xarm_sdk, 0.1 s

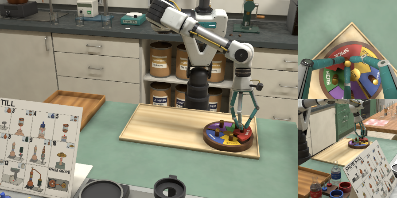R 591 128 842, 24 6 -97, 12 -99 -3, 14, tips 0 -14 199, 12 6 200, -12 7 199. Camera 1766 -174 1516, -90 -5 -43, -6 100 1
arm.set_servo_cartesian([590.6, 128.3, 841.9, -178.3, -14.2, 6.5])
arm.set_gripper_position(70)
arm.move_thumb(0.0, -14.1, 199.2)
arm.move_index(11.7, 6.0, 199.9)
arm.move_middle(-11.7, 6.8, 199.1)

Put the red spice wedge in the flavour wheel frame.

arm.set_servo_cartesian([589.3, 127.9, 832.2, -177.1, -16.1, 5.0])
arm.set_gripper_position(1)
arm.move_thumb(0.0, -10.1, 198.0)
arm.move_index(7.2, 3.3, 198.5)
arm.move_middle(-6.7, 3.4, 197.3)
